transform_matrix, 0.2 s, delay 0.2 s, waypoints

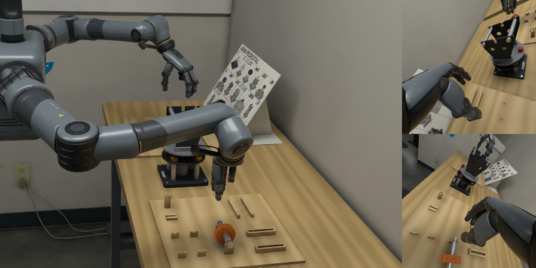R 563 -354 993, -2 0 -100, 23 97 -1, 28, tips 16 24 124, 26 69 125, 6 69 124, -13 40 67. L 557 206 1074, -1 0 -100, -78 63 1, 75, tips 17 -1 123, 28 -92 125, 6 -92 124, -13 -40 67. Base. Camera 171 -1664 1723, 23 89 -39, 97 -22 6
right matrix: -0.972 0.233 -0.024 0.563 0.233 0.972 -0.002 -0.354 0.023 -0.007 -1.000 0.993; gripper: 0.028; thumb: 0.016 0.024 0.124; index: 0.026 0.069 0.125; middle: 0.006 0.069 0.124; ring: -0.013 0.040 0.067
left matrix: -0.629 -0.777 -0.005 0.557 -0.777 0.629 0.002 0.206 0.002 0.006 -1.000 1.074; gripper: 0.075; thumb: 0.017 -0.001 0.123; index: 0.028 -0.092 0.125; middle: 0.006 -0.092 0.124; ring: -0.013 -0.040 0.067
base: 0.000 0.000 0.000

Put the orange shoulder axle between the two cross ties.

right matrix: -1.000 0.025 -0.002 0.570 0.025 1.000 0.012 -0.407 0.002 0.012 -1.000 0.966; middle: 0.006 0.070 0.124; ring: -0.013 0.041 0.067
left matrix: -0.625 -0.780 -0.004 0.557 -0.780 0.625 -0.002 0.206 0.004 0.001 -1.000 1.074; gripper: 0.076; index: 0.027 -0.093 0.125; middle: 0.006 -0.093 0.124
